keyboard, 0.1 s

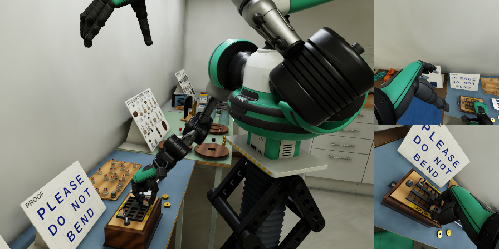R -102 514 779, 8 99 11, -98 5 20, 10, tips 15 30 125, 15 65 126, 6 44 66, -10 40 58, -21 39 53. L -134 16 582, -12 94 33, 94 0 34, 96, tips 15 12 123, 21 -106 124, 4 -106 125, -13 -107 122, -28 -104 102. Base. Camera 611, 2 31 95, 100 -6 0

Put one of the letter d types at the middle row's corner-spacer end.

R> r4 x1 middle 0 -1 2
